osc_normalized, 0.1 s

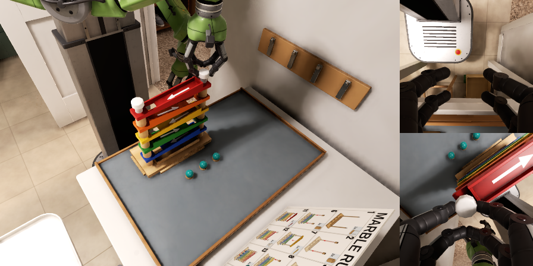R 325 117 1047, 0 0 -100, -56 -83 0, 21, tips 18 -19 146, 18 18 145, -18 4 140, -18 -5 141. L 136 186 812, -9 0 -100, 1 100 0, 44, tips 19 30 146, 18 -30 147, -18 -30 146, -18 30 147. Base. Camera 752 -263 1446, -48 44 -76, 62 78 6

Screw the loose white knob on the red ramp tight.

[0.020, 0.015, -0.003, -0.004, -0.005, -0.346, 0.89, 0.000, 0.000, 0.000, 0.000, 0.000, 0.000, 0.000, 0.000, 0.000, 0.000, 0.000, 0.000, 0.000, 0.000, 0.000, 0.000, 0.000, 0.000, 0.31, 0.000, 0.000, 0.000, 0.000, 0.000, 0.000, 0.000, 0.000, 0.000, 0.000, 0.000, 0.000, 0.000, 0.000, 0.000]
